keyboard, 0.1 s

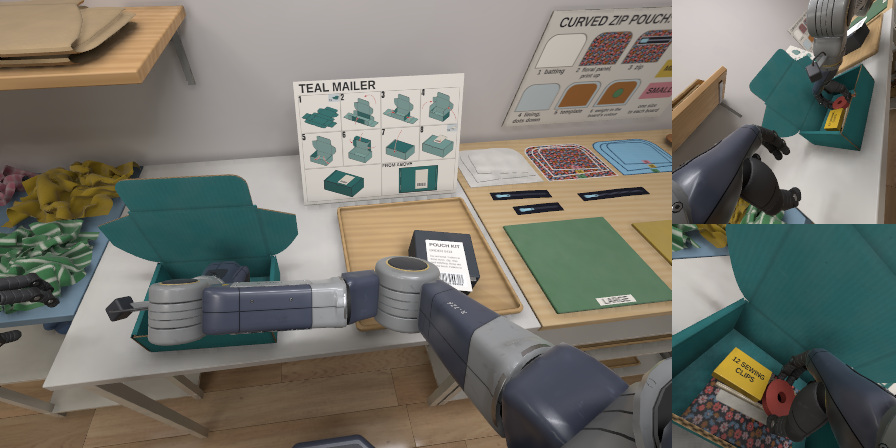R -210 556 286, 1 100 2, -8 -2 100, 46, tips 14 12 124, 24 73 125, 6 74 125, -10 43 56, -22 42 50. L -455 436 199, 5 93 38, -57 33 -75, 48, tips 15 -15 124, 24 -78 126, 7 -78 125, -10 -41 66, -21 -39 59. Base. Head -7 49. Camera 1412, 0 75 66, 100 0 0

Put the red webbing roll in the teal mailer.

R> z4 thumb 0 -2 0 index 0 2 0 middle 0 2 0
